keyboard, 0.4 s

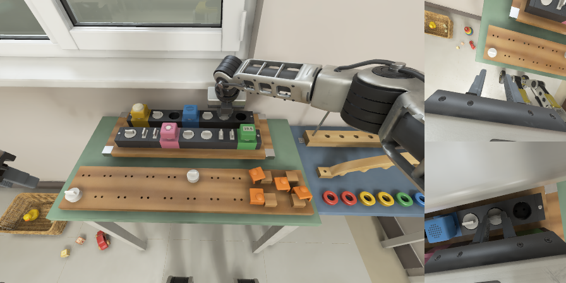R 43 439 476, 1 94 34, 100 0 -2, 25. L -386 334 164, 1 99 17, 100 0 -3, 40. Base. Head 2 52. Camera 540, 0 78 62, 100 0 0

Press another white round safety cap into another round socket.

R> f25 x25
